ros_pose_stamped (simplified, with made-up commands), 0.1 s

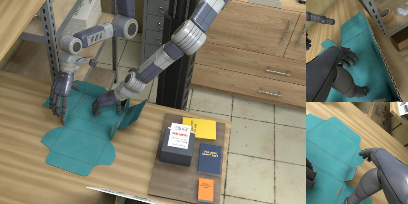R 553 -201 945, -6 3 -100, 99 15 -5, 96, tips 17 -27 117, 22 116 120, 4 119 123, -13 117 118, -31 110 99. L 455 -81 866, 0 0 -100, -30 95 0, 66, tips 16 -5 124, 21 -89 125, 4 -83 124, -13 -87 122, -28 -89 109. Base. Camera 1413 524 2174, -62 -26 -74, -45 89 6
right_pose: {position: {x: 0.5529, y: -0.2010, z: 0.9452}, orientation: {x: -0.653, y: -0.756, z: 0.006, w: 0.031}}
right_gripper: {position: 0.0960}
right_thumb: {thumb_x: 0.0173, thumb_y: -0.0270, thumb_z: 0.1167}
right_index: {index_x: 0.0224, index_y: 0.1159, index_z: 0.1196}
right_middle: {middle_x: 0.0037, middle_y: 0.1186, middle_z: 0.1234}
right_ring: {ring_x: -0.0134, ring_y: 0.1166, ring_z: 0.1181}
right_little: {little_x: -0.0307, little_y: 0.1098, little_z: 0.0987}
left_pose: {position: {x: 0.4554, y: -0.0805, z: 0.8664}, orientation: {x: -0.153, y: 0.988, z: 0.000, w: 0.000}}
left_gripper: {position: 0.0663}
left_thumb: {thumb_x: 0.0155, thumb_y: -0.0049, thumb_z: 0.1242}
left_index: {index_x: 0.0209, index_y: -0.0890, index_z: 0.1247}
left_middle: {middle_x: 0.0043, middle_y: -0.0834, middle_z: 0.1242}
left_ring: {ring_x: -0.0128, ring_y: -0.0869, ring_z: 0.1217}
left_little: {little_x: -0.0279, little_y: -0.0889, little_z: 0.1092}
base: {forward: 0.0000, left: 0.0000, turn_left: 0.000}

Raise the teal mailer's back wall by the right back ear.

right_pose: {position: {x: 0.5549, y: -0.2018, z: 0.9428}, orientation: {x: -0.653, y: -0.756, z: 0.007, w: 0.032}}
right_thumb: {thumb_x: 0.0169, thumb_y: -0.0310, thumb_z: 0.1147}
right_index: {index_x: 0.0224, index_y: 0.1164, index_z: 0.1201}
right_middle: {middle_x: 0.0038, middle_y: 0.1188, middle_z: 0.1233}
right_ring: {ring_x: -0.0133, ring_y: 0.1165, ring_z: 0.1185}
right_little: {little_x: -0.0312, little_y: 0.1117, little_z: 0.0970}
left_pose: {position: {x: 0.4533, y: -0.0755, z: 0.8481}, orientation: {x: -0.151, y: 0.989, z: 0.001, w: 0.002}}
left_gripper: {position: 0.0512}
left_thumb: {thumb_x: 0.0155, thumb_y: -0.0099, thumb_z: 0.1242}
left_index: {index_x: 0.0209, index_y: -0.0850, index_z: 0.1258}
left_middle: {middle_x: 0.0040, middle_y: -0.0850, middle_z: 0.1253}
left_ring: {ring_x: -0.0128, ring_y: -0.0874, ring_z: 0.1217}
left_little: {little_x: -0.0279, little_y: -0.0888, little_z: 0.1092}
base: {forward: 0.0001, left: -0.0001, turn_left: 0.000}
